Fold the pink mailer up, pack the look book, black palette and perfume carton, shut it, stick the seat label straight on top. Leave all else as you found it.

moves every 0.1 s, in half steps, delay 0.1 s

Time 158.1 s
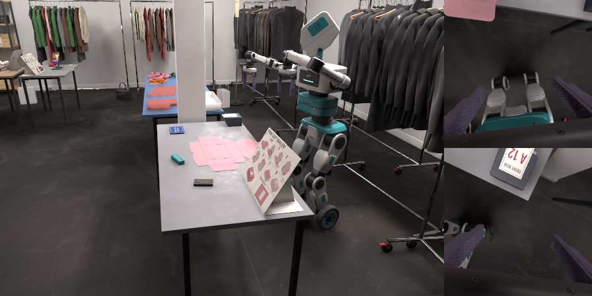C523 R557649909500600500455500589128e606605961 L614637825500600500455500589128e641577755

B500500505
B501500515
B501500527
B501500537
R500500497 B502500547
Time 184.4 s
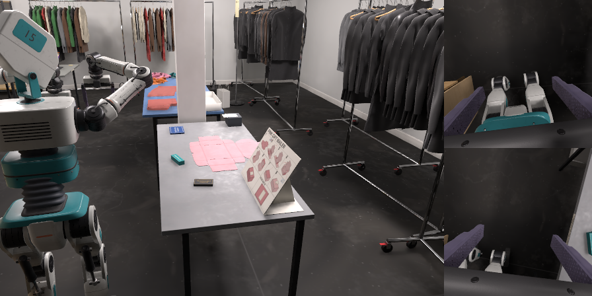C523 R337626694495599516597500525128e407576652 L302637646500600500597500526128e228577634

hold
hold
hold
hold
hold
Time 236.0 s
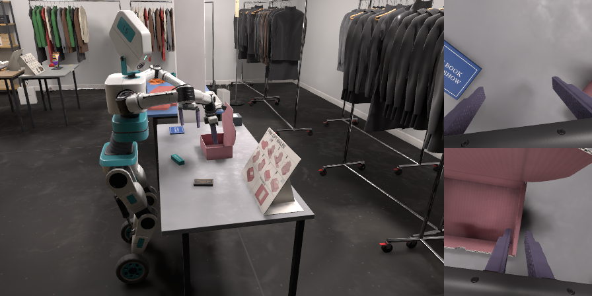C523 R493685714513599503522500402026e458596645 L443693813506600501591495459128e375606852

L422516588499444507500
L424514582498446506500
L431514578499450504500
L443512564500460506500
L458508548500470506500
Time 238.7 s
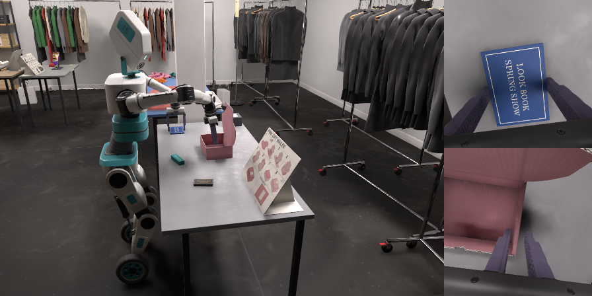C523 R493685713514599503521500402026e458596645 L418712842500600500598500519104e351613853

L500502500500500500490
L500502500500500500490
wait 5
R492504469500502503540 L503468497
R486510434500506503540e487494443 L509434490
R483512405502508504540e478494422 L526416464
R481514392500510506540 L543416439
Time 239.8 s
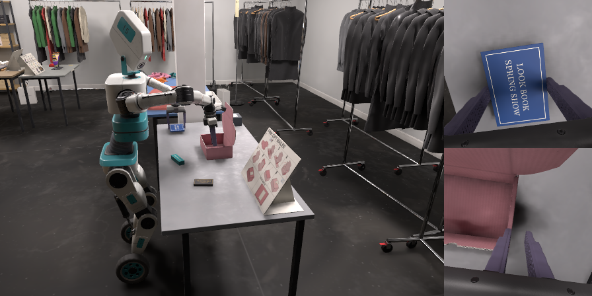C523 R491687704512599502519500402029e455595634 L420703840500600500598500519104e350612853

R479518385499510507540 L556426424
R478518387499510507521 L564440415e585470501
R478518387499510507500 L567456410e602462494
R478518387498508506500 L569468407499498499500e607466485
R477518384496510507500 L571480402
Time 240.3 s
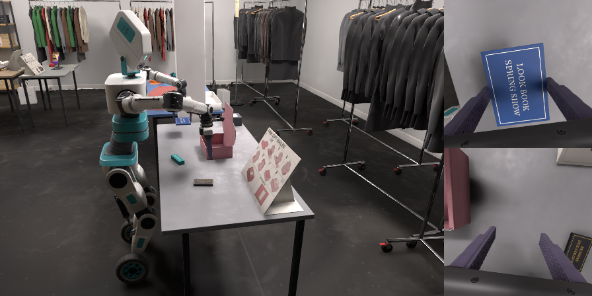C523 R485691673507600502509501400083e442598609 L436686817500600501598500519104e375604852

R478516387499510507500 L572488401
R478516392499508507500e435532434 L573492402
R480516399498508506500 L573494402
R484512416496508504500 L572494404499500499500e602488436
R488510438497506503500 L572494404e596490428
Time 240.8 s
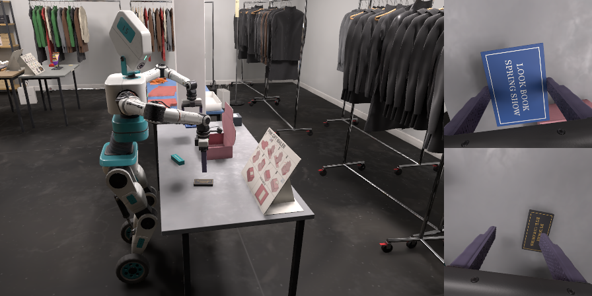C523 R478696643501600501501501400083e425605592 L456683790499600500598501520104e405600838

R495506466 L573494402e587496423
L573496402e580500416
L572500404500498497500
L574506405
L571512408
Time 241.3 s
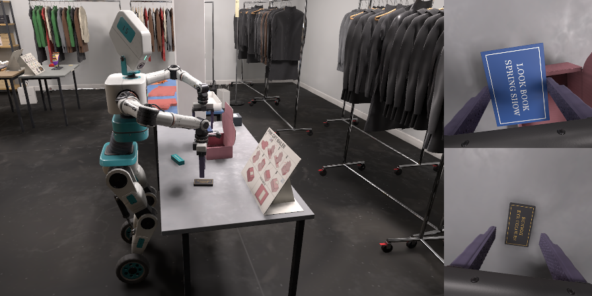C523 R477697637500600500499500400083e423606591 L476683762499600500598501521104e427601813

L564516415
L553516432
L541512451
L523506477
L508502497
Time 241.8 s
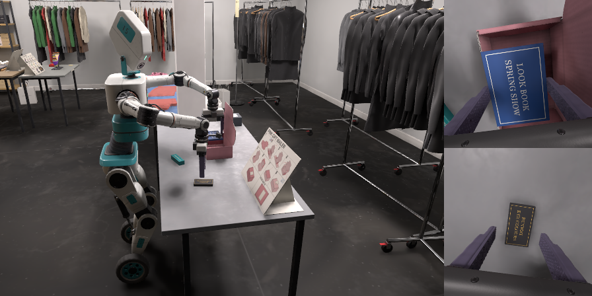C523 R477697637500600500499500400083e423606591 L490687743500600500598500521104e435606792

hold
hold
hold
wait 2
L501498501
hold
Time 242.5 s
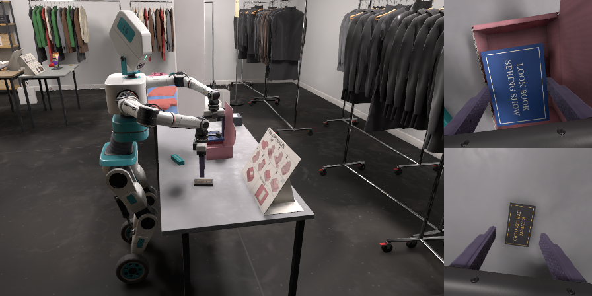C523 R477697637500600500499500400083e423606591 L490687743500600500598500521104e435606793

hold
hold
L500520500
L501542501
L504558501
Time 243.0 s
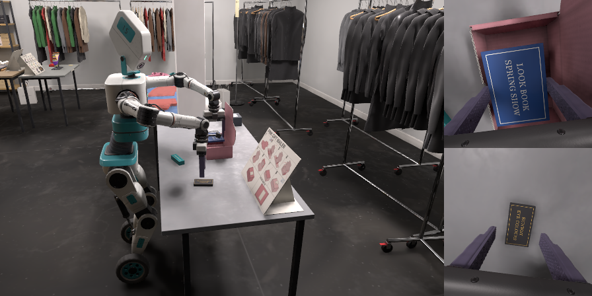C523 R477697637500600500499500400083e423606591 L490691743500600500598500521104e435609792

L504564501
L504566501
L504562501
L503552500
L501538501500500500510
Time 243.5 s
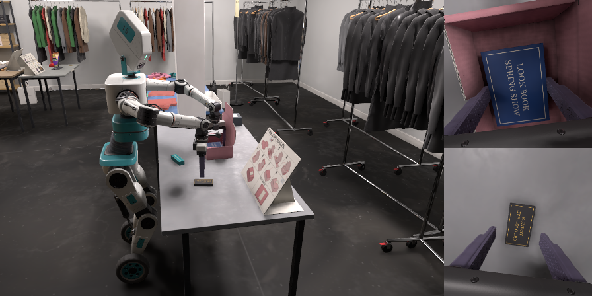C523 R477697637500600500499500400083e423606591 L491708744500600500598500521104e436619789

L501520501
L500508500
hold
hold
hold
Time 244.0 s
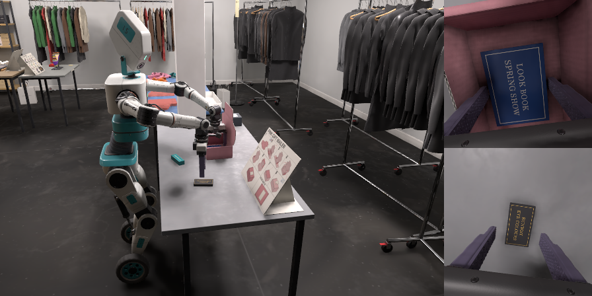C523 R477697637500600500499500400083e423606591 L492711744500600500598500521114e436620788

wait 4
L499500499
hold
hold
hold
R493530496 L500480500
R488560492 L499458499
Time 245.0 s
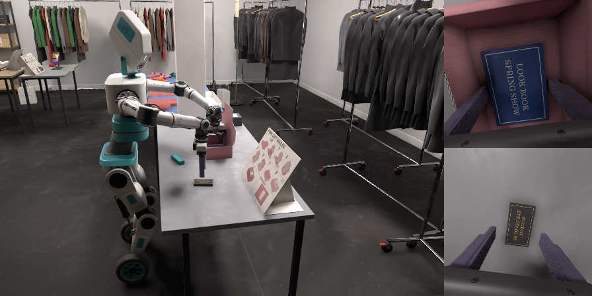C523 R477699637500600500499500400083e423606591 L491710744500600500598500521114e436619788

R493564493e509524502 L499442499
R499550499500500500500 L499434499
R499532501 L499432501
R500516500500500500460 L497438500
R500508500500500500460 L499448499
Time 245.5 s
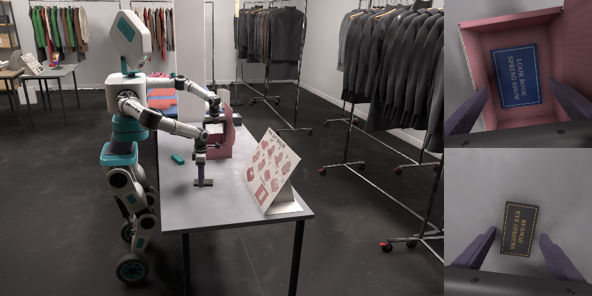C523 R476711636500600500499500400083e425610592 L491692743500600500598500521114e436609792

R500504500500500500460 L499462499
L499480501
R500500500500500500460
R500500500500500500490 L500500500
R500500500500500500490
R500500500500500500490
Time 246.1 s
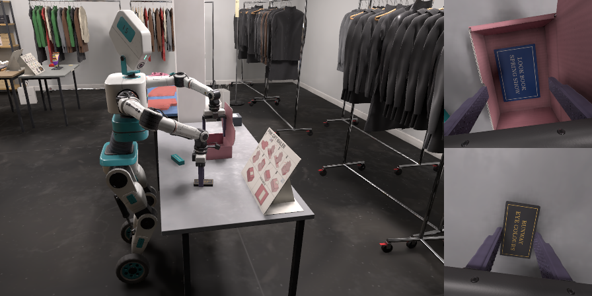C523 R476712636500600500499500400057e425610592 L491687743500600500598500521114e435607792

hold
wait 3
R500468503 L478488483499496499460
R502434510 L453478466497490497460e491472522
R506416535500498500500 L434474454494488498460e490466523
R512416562500494500500 L420480448494486498500
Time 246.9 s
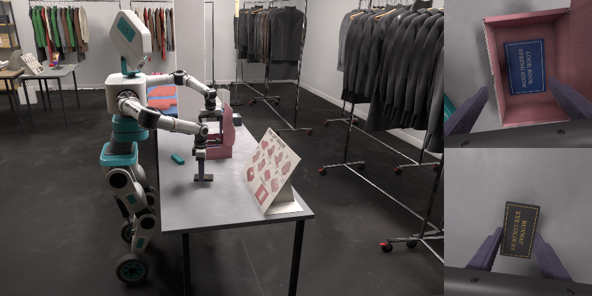C523 R476700639500600500500500400057e424608591 L482683737502600498596499527114e434602796

R515424583499494501500 L414490443493484499500
R516438594500494500500e558466549 L414498440491484498463
R519454602500492500500 L413504439491486498500
R519468608501492501500 L411506440493486499500
R519482611501492501500 L414510440493484499500
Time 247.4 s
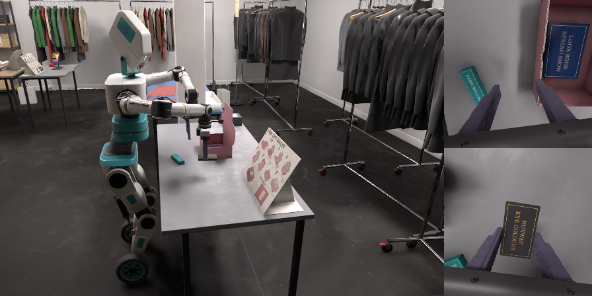C523 R481685666499600499507499400057e440600606 L458683721506599492591498541061e433597796

R521490612501494499500 L416520441493484499500
R521494615501494499500e557490593 L422536447493486499500
R521494615501492499500e550490598 L434546454492488501500
R521494615501492499500e541496598 L451544465493490499500
R520494614501494499500e533502599 L463534475496492499500
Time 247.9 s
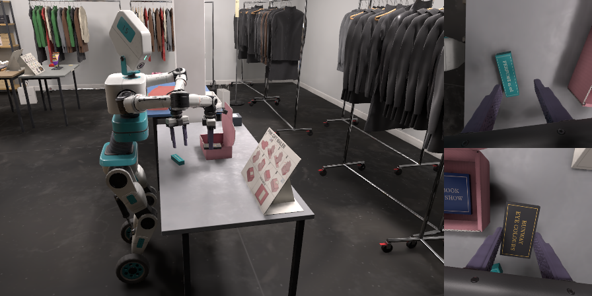C523 R487682697499600499513499401057e455598632 L438692708509599487585499552061e436601787

R521498612501494499500e526508603 L479518487497496500500
R521504612501492499500e519512608 L496506496497498500500
R519512608501492499500
R519518599503494497500 L500500500
R516518581503496497500
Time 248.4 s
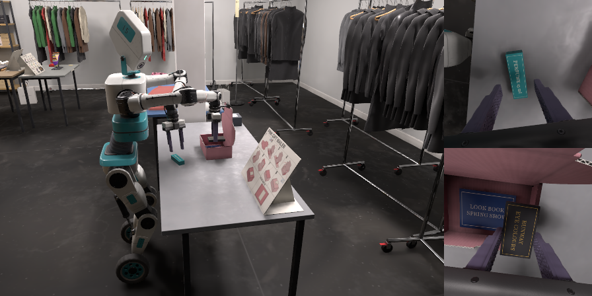C523 R492685727499600499520499402057e460603662 L436695706510598485584500554061e436602786

R513514557501496499500
R509508529
R503502508
hold
hold
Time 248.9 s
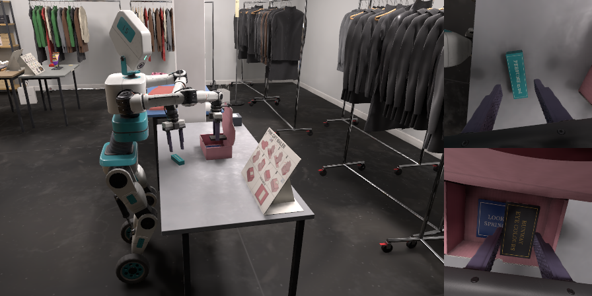C523 R494687735500600500521500402057e459605670 L436695706510598485584500554061e436602786

hold
hold
R503526500
R503554500
R503574500
R504578501
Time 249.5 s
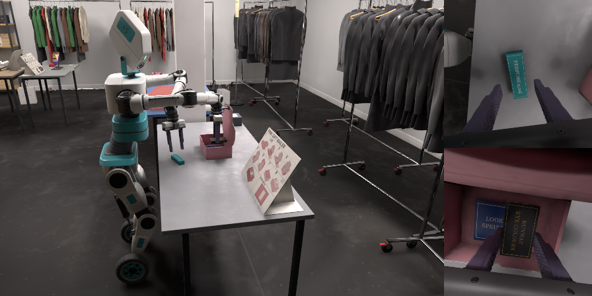C523 R495694735499600500521500402057e459611672 L436695706510598485584500554061e436602786

R504568501
R503550500501500499514
R500526500
R500510500
hold
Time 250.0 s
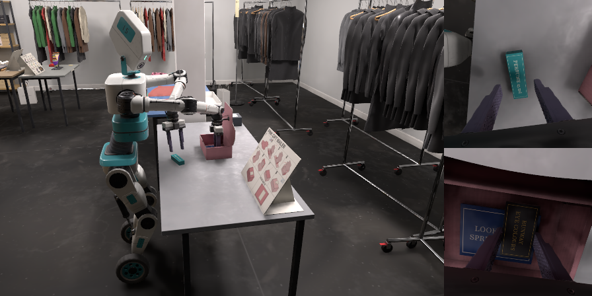C523 R495708735500600500521500402057e458618674 L436695706510598485584500554061e436602786

hold
R500500500
hold
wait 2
R500482500 L503532497
R499462501 L504560493500502500500
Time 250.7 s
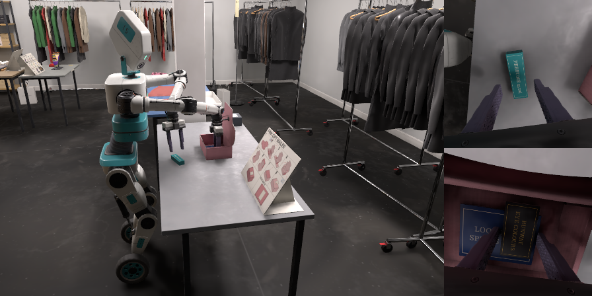C523 R495707735500600500521500402071e458617674 L436697706510598485584500554061e436604785

R500448500 L502562494
R499442499 L501550499
R497440500 L500532500
R497444500 L499518501500500500460
R499456499 L500508500500500500460
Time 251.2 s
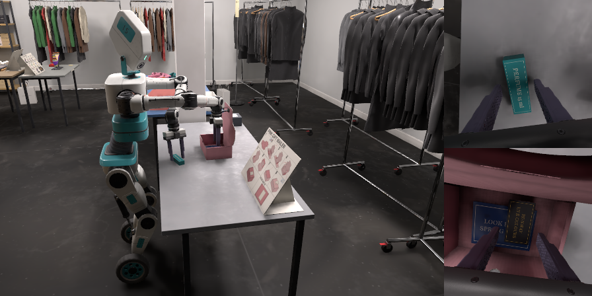C523 R495691735500600500521500402071e459609671 L436709705509598485585500553061e437611783

R499468499 L500504500500500500460
R499482501 L500502500500500500460
L500500500500500500465
hold
hold
hold
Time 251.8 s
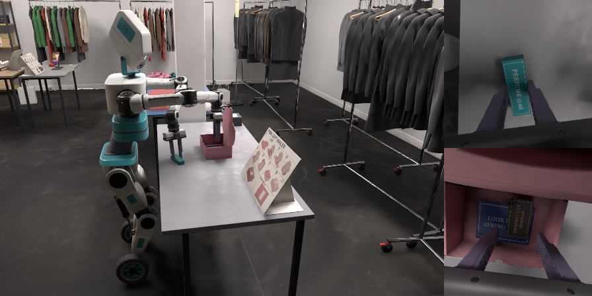C523 R494687735500600500521500402071e459606670 L436710705509598485585500553035e437612783

hold
R503488481501518499473e503482481
R506474463504538498500
R510464447507554498500
R509460441508562499500 L500496500
R510458437508566499500 L501470501
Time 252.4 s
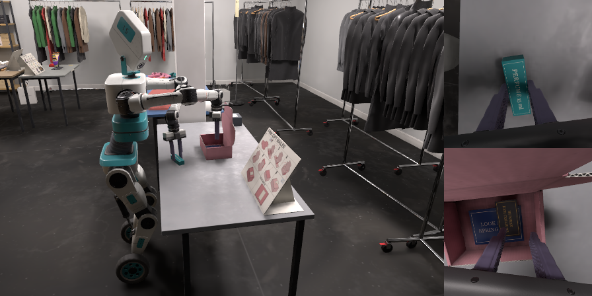C523 R496680725502600504484505401044e460600657 L436709705509598485585500553035e437612783

R510456437508568499500 L506438505500496500500e498456509
R510456437510568501500 L520416520501482501500
R510458437509566502500 L536408535503468503500
R510460437510566504500 L554418551503456503500
R510458437512566505500 L566432561503450503500
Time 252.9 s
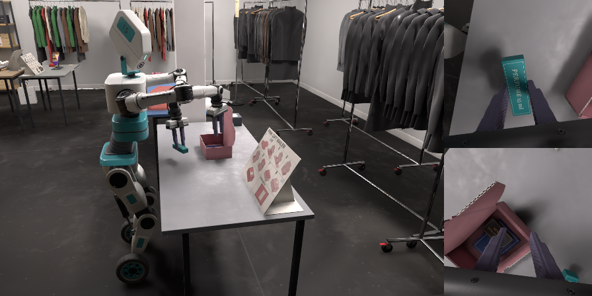C523 R499668707507599511428513432044e455593636 L444688712511599489571500571035e435598791

R511458440512562505500 L575454569501448501500
R508462446510558506500e473480449 L581474574501448501500
R507470456509548505500 L584486577501448501500
R505478467506536502500 L585488578501448499500
R503488481501520501500 L585492578503450497500e489492525
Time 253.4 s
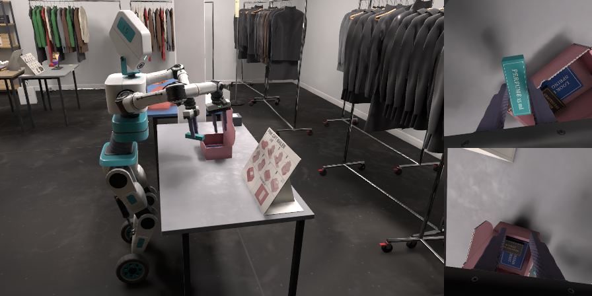C523 R501659694510598517404514476044e449589623 L466680732513599496528501596035e431595803

L585498578503450497500e491498519
L581506574500452497500e495508514
L572516569500456497500e499512507
L560520556501464496500
L545518540501472496500
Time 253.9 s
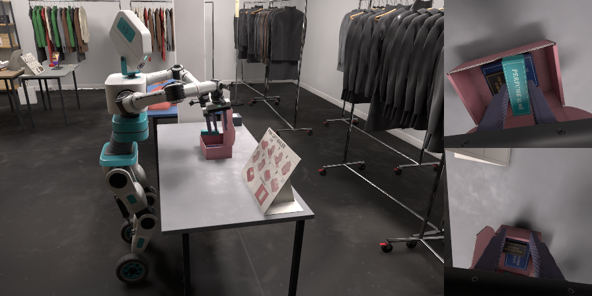C523 R501658693510598516403514479044e449589623 L487683751516599502485500599035e430598806

L524510521501484496500
hold
hold
hold
L501526501
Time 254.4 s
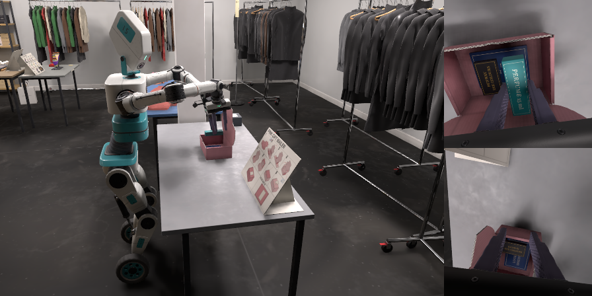C523 R501658693510598516403514479044e449589623 L490684754517598504478500598035e430598806

L503554500
L503574500
L503578500
L503568500
L503550500500500500514
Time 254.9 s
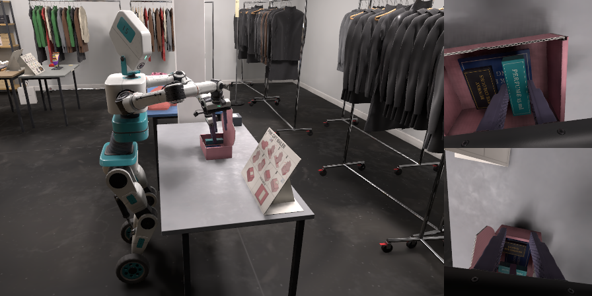C523 R501658693510598516403514479044e449589623 L491702754517598504478500598035e432609803

L500528500
L500510500
hold
hold
hold
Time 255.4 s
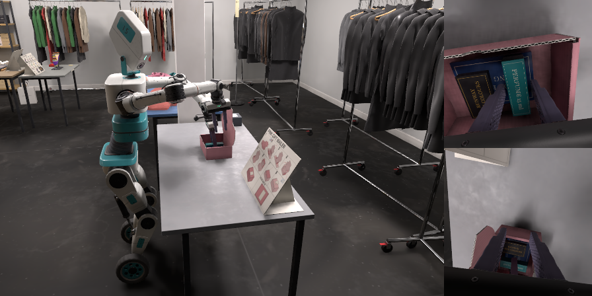C523 R501658693510598516403514479044e449589623 L491706754517599504478500598049e432611803

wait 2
R521496521496500502500 L500466500
R542492546489500504500 L497430500500502500500
R556490563485502505500 L491406510499512499500
R561490567485502505500 L480396522499524501495
R552490559486500504500 L468400542497542503500
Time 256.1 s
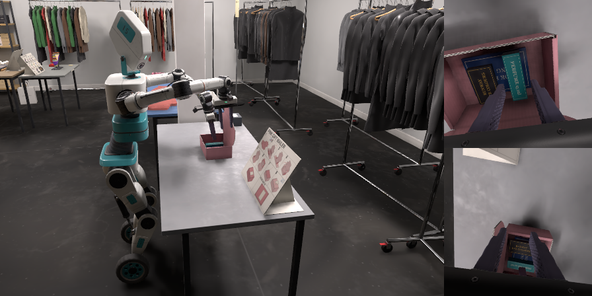C523 R513656705506600506403507479044e456589647 L489687757518598502488500599049e429600810

R538492544489500501500 L457416561496560502500e439460587
R521496524 L454440582494570500500
L458460596496572499500
R503502497499502499500 L462474603496572496500
L471482602495572493500
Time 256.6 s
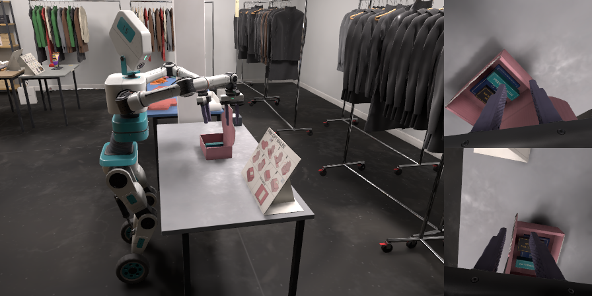C523 R518655711505600501402505479044e458590661 L478671779516598487549504587044e408597834

R500500500500500500500 L505488585495572490500
R500500500 L545490561495572488500
L577492536495570488500
L592494520496564486500
L583496512496552486500
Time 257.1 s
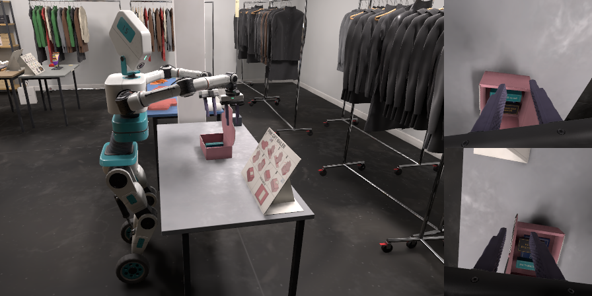C523 R518655711505600501402505479044e458590661 L491668794513595471592499539044e410604834

L563498508498538490500
L536498502500522494500
hold
L503500500
hold
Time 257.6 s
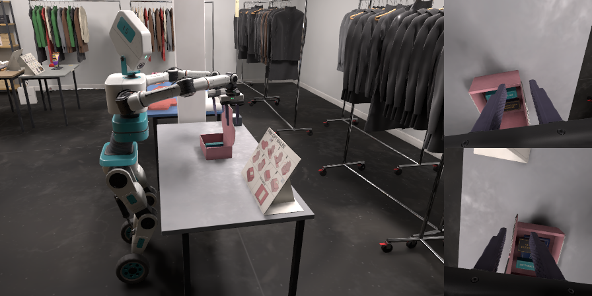C523 R518655711505600501402505479044e458590661 L500668795512594467598495521044e417606827

R500504500 L501504499
R497528500501506499500 L505524483500498497500
R497550500501512499500 L506546466500496497500e501512499
R500552500 L508548467
R503540500500502500460 L507536477501500499460
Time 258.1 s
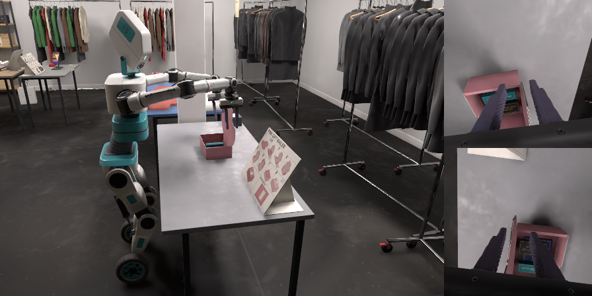C523 R517664711506600501401506484044e458593659 L501675790513594468597494523044e418608826

R500524500500502500460 L505522488500500500460
R500510500501500499460 L501510496500500500460
L501502499500500500468
R500500500500500500460 L500500500
R499500501500500500479
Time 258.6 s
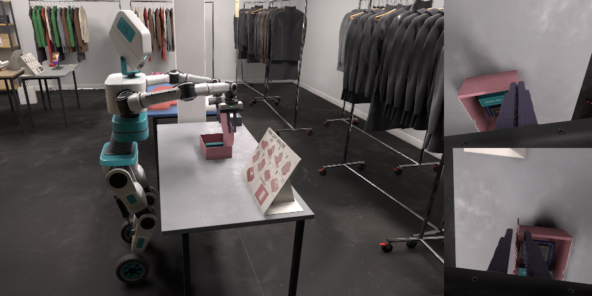C523 R518667711506600501401506484003e459595658 L502678788513594468597494523003e419609825

hold
hold
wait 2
R496500502500514500500 L491500498499482499500
R492500501501528501500 L483500493499462499500
R483500501503548500500 L477502487497446500500
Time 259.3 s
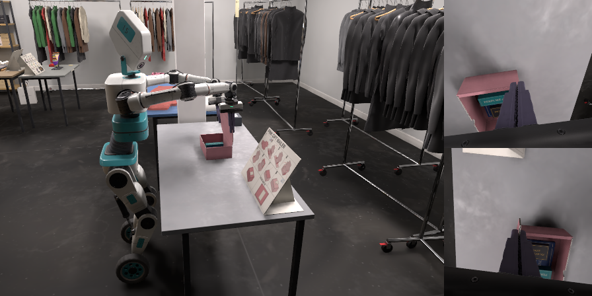C523 R517667711506600501401506491002e459595658 L500679788517594469594493532002e415608830

R476502503504566501500 L473502482496434499500
R475502507504574501500e495480493 L470502476496428499500
R475502510504574501500 L474502472494428500500
R478502513504576501500 L478502467494426500500
R477502514506576500500 L481502464494426498500e513474485
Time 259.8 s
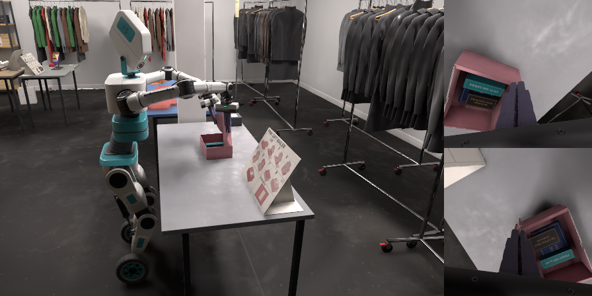C523 R511668712507600501414505551002e458590655 L493679783535592483555495583002e408603835

R477502517508574497500 L485504463494428495500
R477504517509574492500 L488506462495430490500
R476506518512570489500 L492508464494432486500
R477508517513566485500 L495510463493434483500
R478512515516558482500e487466491 L497514468493442478500
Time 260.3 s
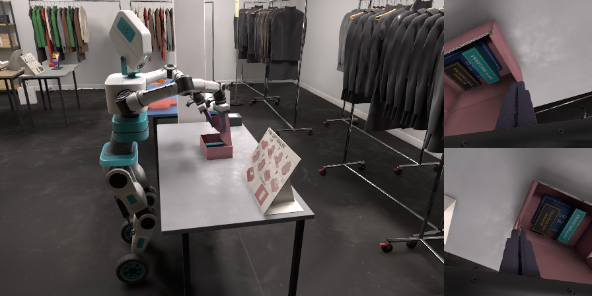C523 R504669717515599503467502594002e456584652 L490681773549587507490498599002e417601827

R478514510517548478500e485462490 L496518475494454473500
R476518503514532472500e488472484 L493520483498472469500
R474522496511514470500e493488481 L491524492502488467500
R477524493507502471500e499504480 L491524498505498470500
R481520494503496476522e505518483 L490520502508504475500
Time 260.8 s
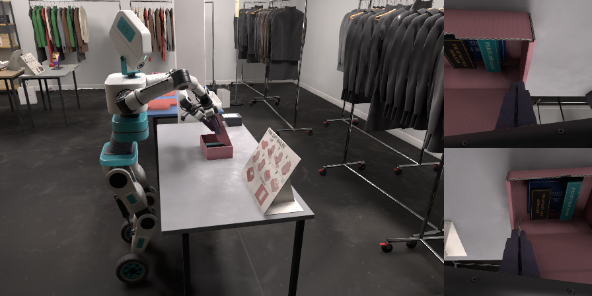C523 R498674718543590509495492600002e453579647 L488686768568570521463508592002e423610820

R490512496499494486500e506520487 L493514505508508485500
R494504498498494496500 L495506506508512497500
R499498499497496500500 L496502507507514501500
R497496497496494502500 L498502509507512501500e494488513
R493488496494494500500e497494497 L498502506506508502500e495488506
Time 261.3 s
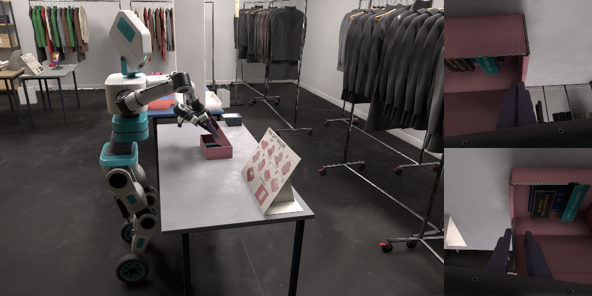C523 R496676718552585511489493599024e453580645 L487688769576562519473504596002e422610822

R484474494497494500500e490482491 L499502504
R480450480492482501500 L499502501500500500500
R479426457479460500500
R490426451469440499500
R510440458463428499500
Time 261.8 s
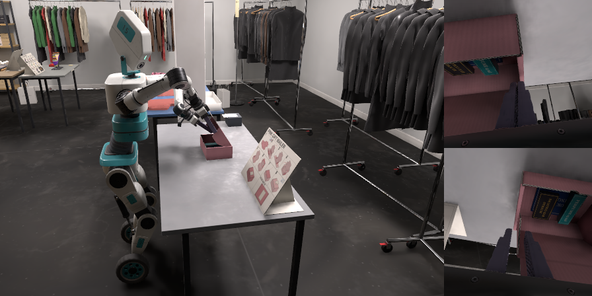C523 R491663711549586513466505594024e446572634 L487688770576562518476502597002e422610822

R527452473460424500500
R535456485462422498526
R543456500463420497500
R551452518464418498500
R548456540466420499500
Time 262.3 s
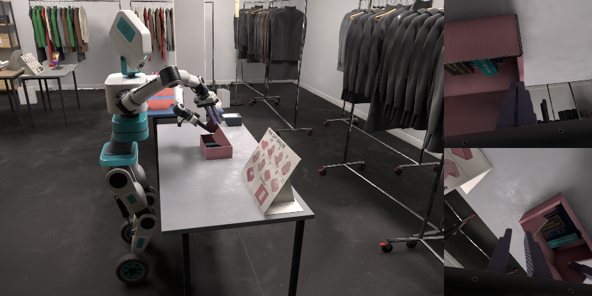C523 R500649707541590514414532541032e445572631 L487688770576562518476502597002e422610822

R538464560469424499500e524502569
R514482574474438499500
R489500579484458500500
R481508558493478499500
R489504525
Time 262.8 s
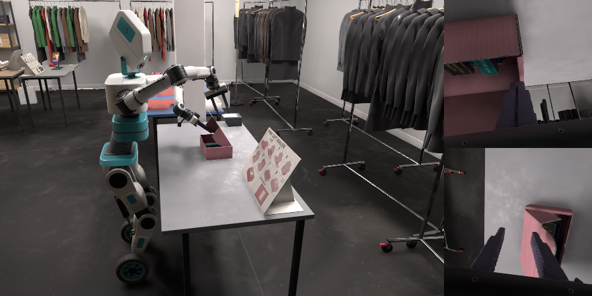C523 R504644724531594514408534482050e450573648 L487688770576562518476502597002e422610822

R497500503500498500500
hold
hold
R497502500
R473514503
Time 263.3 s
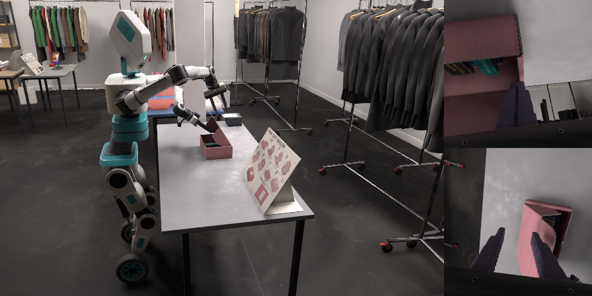C523 R503644726531594514408534480050e450573649 L487688770576562518476502597002e422610822

R451526504
R453534501499500504500
R466540496497500513500
R477556496494500522500
R486564498493500529500
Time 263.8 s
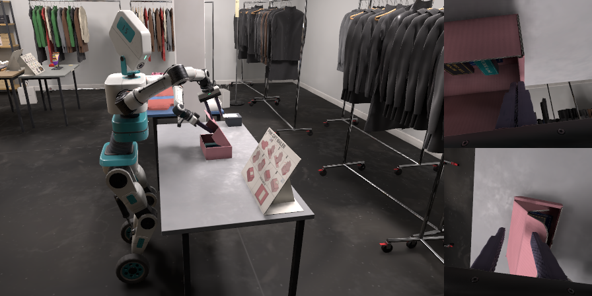C523 R494651726526596513406528479050e451575648 L486688770577561518476502597002e422610822

R497560500495500527500e522540530
R504550501496500523500e517536529
R509540502497500516500e514532526
R511536502499500510500
R513532503499500507500
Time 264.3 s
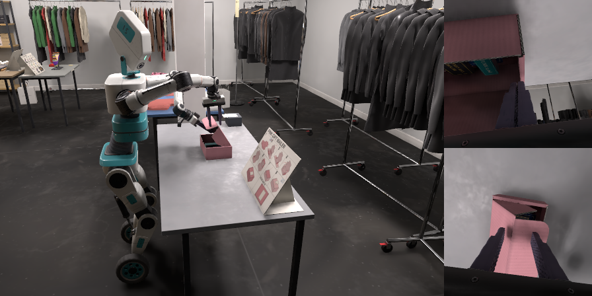C523 R493663726504600508403506478050e456584655 L486688770577562518476502597002e422610822

R510526504
R509522502
R509518502501500499492
R511512502
R514506502
